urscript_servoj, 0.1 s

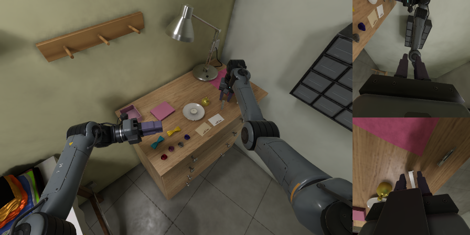R joints 44 28 26 43 -1 -93 17, 551 -640 34, 0 0 -100, -81 -59 0, 32. L joints 71 -8 -82 28 -55 71 -69, 519 -190 201, -43 -90 0, 0 0 100, 20. Torso joints 418. Base. Head -37 54. Camera 218 -44 722, 46 -35 -81, -60 -80 0
servoj([0.7732, 0.4943, 0.4566, 0.7422, -0.0174, -1.6306, 0.2986]) # right
rq_move(169) # right
servoj([1.2434, -0.1317, -1.4386, 0.4925, -0.9652, 1.2423, -1.1966]) # left
rq_move(200) # left
set_torso([0.418])
set_base([0.000, 0.000, 0.0000])
set_head([-0.6472, 0.9512])

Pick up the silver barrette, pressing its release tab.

servoj([0.7789, 0.4968, 0.4534, 0.7183, -0.0168, -1.6122, 0.2985]) # right
set_base([0.000, 0.000, -0.0001])
set_head([-0.6452, 0.9512])
